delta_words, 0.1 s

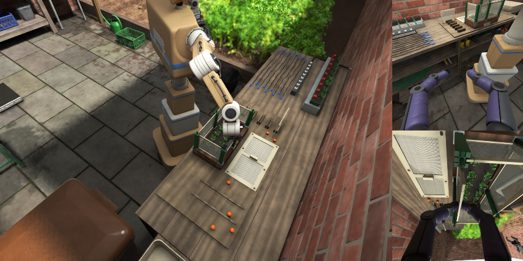R 224 823 603, 24 86 45, -84 -5 54, 0, tips 0 -4 144, 0 9 145. L 107 833 1651, 37 51 -77, -90 0 -44, 38, tips 0 28 146, 0 -27 146. Base. Camera 1073, 3 79 61, 100 -4 0

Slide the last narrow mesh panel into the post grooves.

R down 30 tipaway 0t500532477i500452455 L right 0 open 1i500500501 B500500500
